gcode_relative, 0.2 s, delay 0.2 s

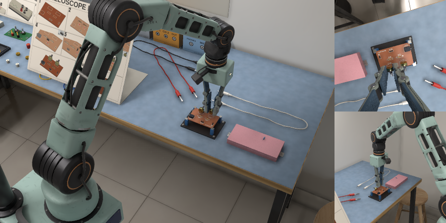R 538 -100 850, 0 -1 -100, -13 99 -1, 15. Base. Camera -314 -563 1752, 58 43 -69, 60 -80 -1

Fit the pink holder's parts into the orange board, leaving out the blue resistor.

G91 G1 X-0.6 Y-0.2 Z-4.0 A0.0 B0.0 C0.0 S0.0
